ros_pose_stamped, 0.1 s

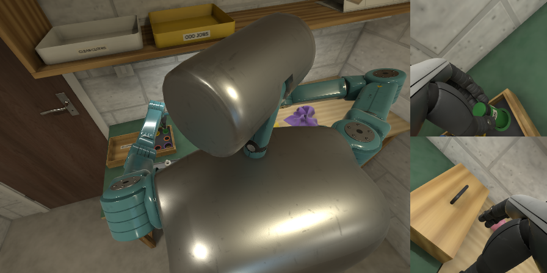R 430 -240 1004, 0 0 -100, 100 0 0, 96, tips 15 -12 123, 21 106 124, 4 106 125. L 670 187 884, -2 2 -100, -100 -9 2, 19, tips 15 -28 124, 21 -61 125, 4 -62 125. Base. Camera -124 124 1609, 65 -14 -75, -27 -96 -6
right_pose: {position: {x: 0.4297, y: -0.2397, z: 1.0041}, orientation: {x: 0.707, y: 0.707, z: 0.000, w: 0.001}}
right_gripper: {position: 0.0960}
right_thumb: {thumb_x: 0.0150, thumb_y: -0.0120, thumb_z: 0.1231}
right_index: {index_x: 0.0212, index_y: 0.1056, index_z: 0.1243}
right_middle: {middle_x: 0.0040, middle_y: 0.1063, middle_z: 0.1253}
left_pose: {position: {x: 0.6701, y: 0.1867, z: 0.8845}, orientation: {x: 0.738, y: -0.675, z: -0.013, w: 0.001}}
left_gripper: {position: 0.0187}
left_thumb: {thumb_x: 0.0150, thumb_y: -0.0280, thumb_z: 0.1241}
left_index: {index_x: 0.0215, index_y: -0.0614, index_z: 0.1253}
left_middle: {middle_x: 0.0041, middle_y: -0.0621, middle_z: 0.1253}
base: {forward: 0.0000, left: 0.0000, turn_left: 0.000}

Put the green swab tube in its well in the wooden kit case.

right_pose: {position: {x: 0.4295, y: -0.2397, z: 1.0041}, orientation: {x: 0.707, y: 0.707, z: 0.000, w: 0.001}}
left_pose: {position: {x: 0.6701, y: 0.1867, z: 0.8793}, orientation: {x: 0.737, y: -0.676, z: -0.012, w: 0.001}}
left_gripper: {position: 0.0035}
left_thumb: {thumb_x: 0.0159, thumb_y: -0.0384, thumb_z: 0.1214}
left_index: {index_x: 0.0210, index_y: -0.0553, index_z: 0.1235}
left_middle: {middle_x: 0.0043, middle_y: -0.0580, middle_z: 0.1236}
base: {forward: 0.0000, left: -0.0001, turn_left: 0.000}
